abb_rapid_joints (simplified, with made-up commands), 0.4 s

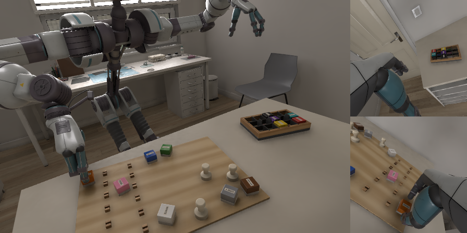R joints 119 94 -106 133 43 -62 72, 554 -461 51, 2 -1 -100, 94 -33 2, 26, tips 21 26 153, 22 90 155, 9 55 93. L joints 84 88 -30 127 82 -82 39, 564 423 323, 0 0 -100, -100 0 0, 119, tips 22 14 152, 30 -130 154, 6 -130 154. Torso joints 420. Camera 1090 -558 425, -67 59 -44, 70 71 -10
T_ROB_R: MoveAbsJ [119.5,93.9,-105.9,132.7,42.6,-62.4,71.9], v10, fine, tool0;
T_ROB_R: g_MoveTo 25.5;
T_ROB_R: Set_thumb [21.3,26.3,153.2];
T_ROB_R: Set_index [21.9,89.8,154.7];
T_ROB_R: Set_middle [8.9,54.6,92.9];
T_ROB_L: MoveAbsJ [84.3,88.5,-29.7,127.5,82.1,-82.1,38.6], v10, fine, tool0;
T_ROB_L: g_MoveTo 119.0;
T_ROB_L: Set_thumb [21.5,13.6,151.9];
T_ROB_L: Set_index [29.9,-129.6,153.6];
T_ROB_L: Set_middle [5.8,-130.1,154.5];
Set_torso [419.8];

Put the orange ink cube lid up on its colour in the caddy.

T_ROB_R: MoveAbsJ [118.1,93.4,-106.7,132.2,40.4,-61.2,73.5], v40, fine, tool0;
T_ROB_R: g_MoveTo 14.9;
T_ROB_R: Set_thumb [21.4,33.8,153.2];
T_ROB_R: Set_index [22.7,81.2,154.7];
T_ROB_R: Set_middle [8.9,54.8,93.0];
